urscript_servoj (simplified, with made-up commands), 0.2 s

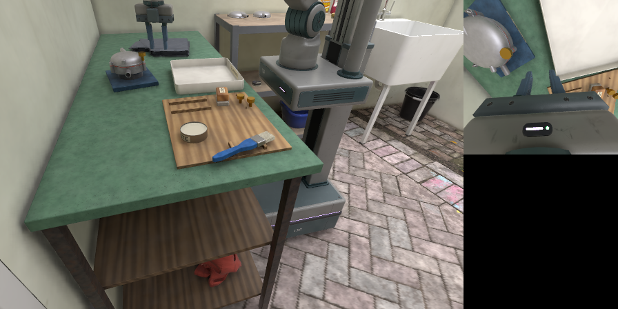R joints -24 32 -37 98 22 56 81, 579 -29 967, 1 -1 -100, -98 20 -2, 34. Torso joints 495. Base. Camera 577 917 1195, -22 -77 -60, -97 25 3
servoj([-0.4255, 0.5659, -0.6533, 1.7121, 0.3917, 0.9827, 1.4061])
rq_move(176)
set_torso([0.495])
set_base([0.000, 0.000, 0.0000])

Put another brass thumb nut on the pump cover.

servoj([-0.5064, 0.4517, -0.5885, 1.8998, 0.3064, 0.8697, 1.2098])
set_base([0.000, 0.000, 0.0001])
